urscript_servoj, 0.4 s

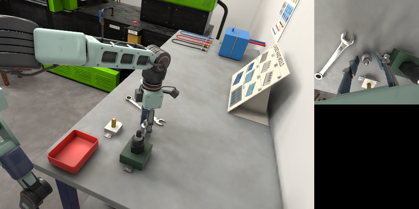R joints -13 72 63 67 -62 75 -154, 499 420 879, 0 0 -100, 71 -70 0, 58. Torso joints 364. Camera 758 -82 1413, -33 73 -60, 85 51 14
servoj([-0.2225, 1.2532, 1.1082, 1.1665, -1.0803, 1.3029, -2.6884])
rq_move(148)
set_torso([0.364])

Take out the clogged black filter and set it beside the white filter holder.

servoj([-0.1795, 1.1919, 1.1527, 1.2279, -1.0833, 1.3056, -2.6463])
set_torso([0.365])
